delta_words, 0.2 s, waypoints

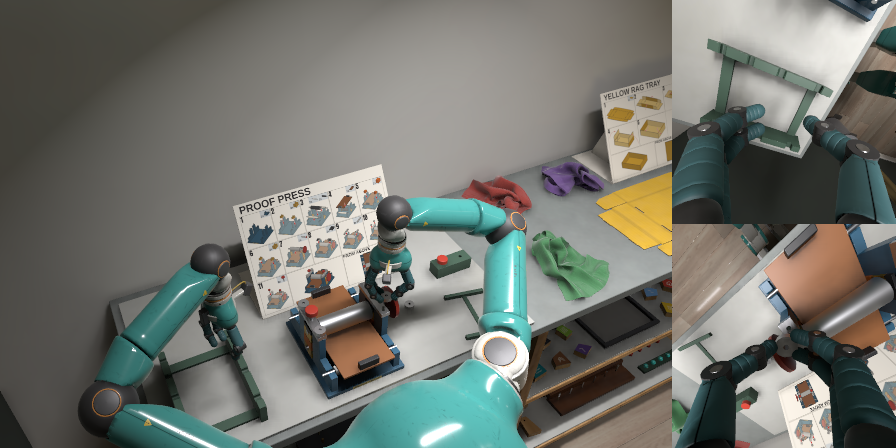R 114 988 974, -1 100 1, -99 -1 13, 14, tips 0 -16 144, 12 15 146, -12 16 146. L -233 996 833, 1 100 -1, 70 -1 -71, 42, tips 0 30 146, 12 -29 146, -12 -29 146. Base. Camera 1177, 0 63 78, 100 0 0

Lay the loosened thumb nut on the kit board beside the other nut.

R right 25 down 2 away 12 cw 19 close 14t500514494i500486494m500487495 L right 0t500500500m500500500
